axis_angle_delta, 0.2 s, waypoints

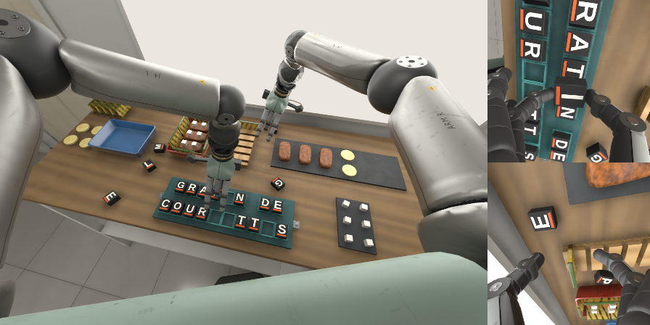R 718 -191 92, 13 18 -98, -90 43 -4, 64, tips 0 -41 145, 23 102 129, 0 40 146, -23 103 129. L 440 24 91, -8 14 -99, 96 -26 -12, 35, tips 0 28 145, 23 -78 145, 0 -24 146, -23 -78 145. Base. Camera 129 -11 640, 58 -8 -81, -13 -99 0

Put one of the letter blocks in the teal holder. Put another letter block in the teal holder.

right position: 2.3 -2.9 -2.2; rotation: 0.11 0.16 -0.98 17.3; gripper: 6.4; thumb: 0.0 -0.1 0.0; index: 0.0 0.0 0.0; middle: 0.0 0.0 0.0; ring: 0.0 0.0 0.0
left position: -0.6 -1.6 -1.6; rotation: 0.04 0.16 -0.99 3.5; gripper: 2.0; thumb: 0.0 -0.8 -0.2; index: 0.0 0.0 0.0; middle: 0.0 1.3 -0.4; ring: 0.0 -0.1 0.0
base: 0.0 0.0 0.0
